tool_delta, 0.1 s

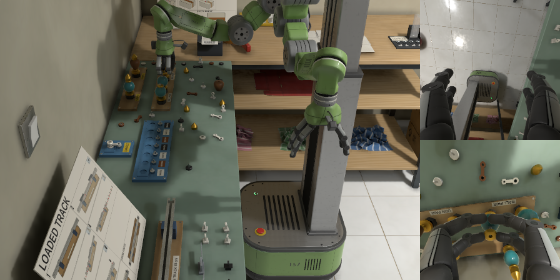R -180 917 1856, 0 100 -1, -12 -1 -99, 0, tips 19 -11 128, 18 5 126, -18 17 130, -18 -17 130. L 295 807 1162, 0 100 0, -100 0 -7, 126, tips 18 74 147, 18 -74 147, -18 -74 147, -18 74 147. Base. Camera 1016, 0 56 83, 100 1 0

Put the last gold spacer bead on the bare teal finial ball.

R500500509500500500500t500500500i500499500m500493497r500507497 L500500500 B500500500
